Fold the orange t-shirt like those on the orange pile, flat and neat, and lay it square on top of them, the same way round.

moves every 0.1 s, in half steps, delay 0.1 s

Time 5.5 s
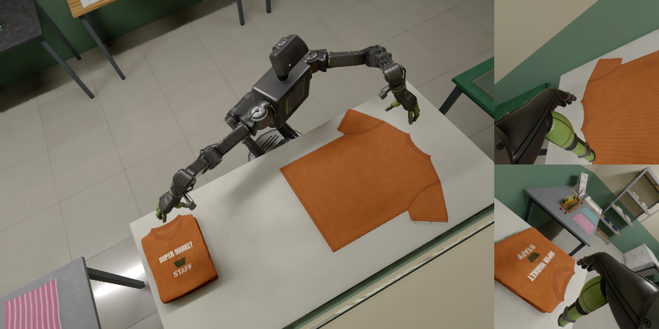C562 R387802351500600500413500451096t515488623i521606624m504606625r487607622l472604602e420807417 L638804456500600501424499565096t515512623i521394624m504394625r487393622l472396602e625795539

R501448502e503450498 L501450502e497456495
R501452502e502454499 L499454503e497460495
R501462502e500464500 L499464503e499466498
R502466503e500470500 L501468502e502468499
R502458503e500462500 L501460502e501460497
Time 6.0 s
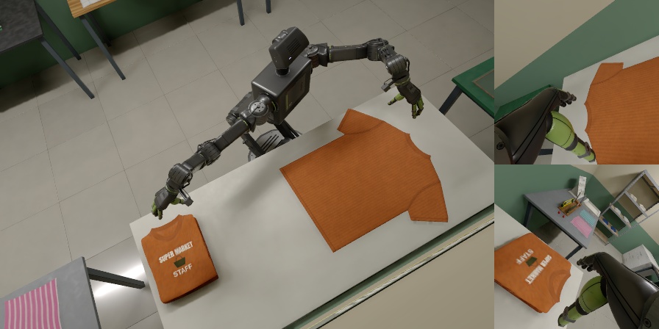C562 R387789351500600500413500451096t515488623i521606624m504606625r487607622l472604602e420794417 L638792456500600501424499565096t515512623i521394624m504394625r487393622l472396602e624783538

R501454502e500454500 L501454502e499456498
R499458503e500458500 L501458502e499460498
R499462503e502464499 L500464504e500464500
R501462502e502464499 L499464503e500464500
R501464502e500466500 L501464502e500464500
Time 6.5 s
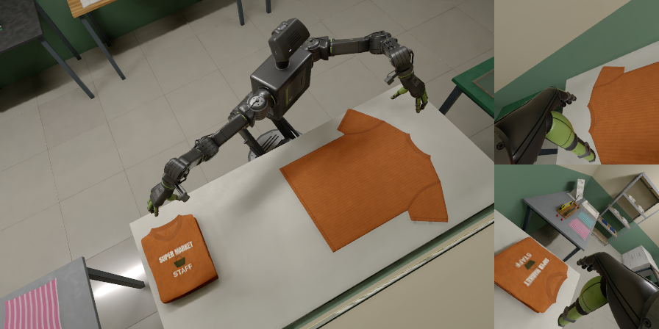C562 R387779351500600500413500451096t515488623i521606624m504606625r487607622l472604602e420783417 L638782456500600501424499565096t515512623i521394624m504394625r487393622l472396602e624772539

R500460504e500464500 L501462502e501462497
R500454504e500456500 L500456504e499458498
R501458502e500460500 L500460504e499462498
R499464503e502466499 L500464504e499464498
R499466503e502468499 L499466503e501466497
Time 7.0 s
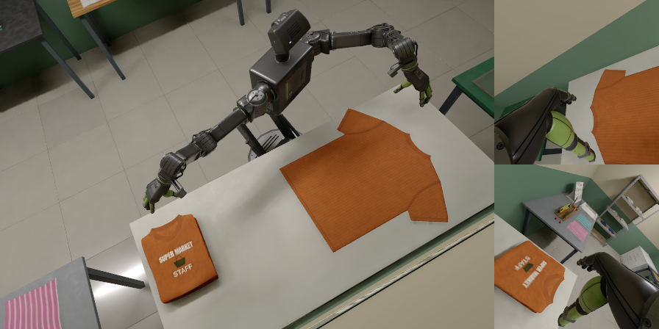C562 R387769351500600500413500451096t515488623i521606624m504606625r487607622l472604602e420773417 L638772456500600501424499565096t515512623i521394624m504394625r487393622l472396602e624762538

R500464504e500466500 L499464503e502464499
R502468503e496466505 L501470502e503464501
R500478504e496478505 L502482503e502478503
Re500492500 L500492504
hold
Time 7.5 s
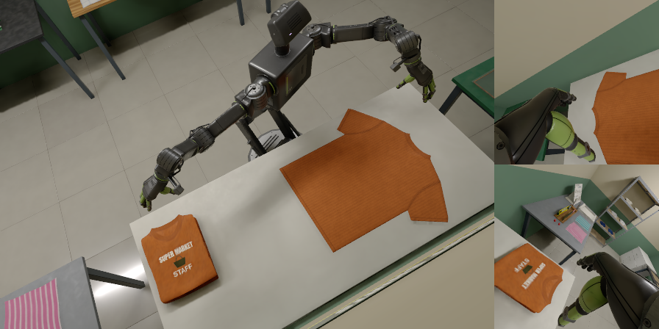C562 R387762351500600500413500451096t515488623i521606624m504606625r487607622l472604602e419766417 L639766456500600501424499565096t515512623i521394624m504394625r487393622l472396602e625755539

hold
hold
hold
B500501498
B499504489
B497509473
